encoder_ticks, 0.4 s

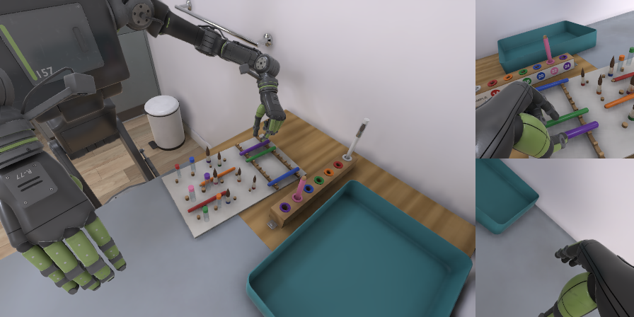R joints 73 34 -57 109 -132 99 -122, 524 -130 245, 0 0 -100, 100 0 0, 96, tips 15 -12 123, 21 106 124, 4 106 125, -13 107 122, -28 104 102. L joints -13 58 12 101 93 -55 -11, 414 366 69, 0 -47 -88, -97 20 -11, 11, tips 15 -29 125, 15 -65 125, 6 -43 74, -10 -41 66, -21 -40 59. Torso joints 426. Base. Camera 769 -98 570, -48 49 -73, 70 71 2
2874,2439,1403,3283,550,3172,655,96,15,-12,123,21,106,124,4,106,125,-13,107,122,-28,104,102,1897,2704,2188,3200,3111,1427,1921,11,15,-29,125,15,-65,125,6,-43,74,-10,-41,66,-21,-40,59,426,0,0,2048

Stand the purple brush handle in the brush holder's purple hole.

2874,2438,1403,3283,550,3173,655,96,15,-12,123,21,106,124,4,106,125,-13,107,122,-28,104,102,1900,2698,2181,3193,3110,1428,1914,11,15,-28,125,15,-65,125,6,-43,74,-10,-40,66,-21,-39,59,426,0,0,2048
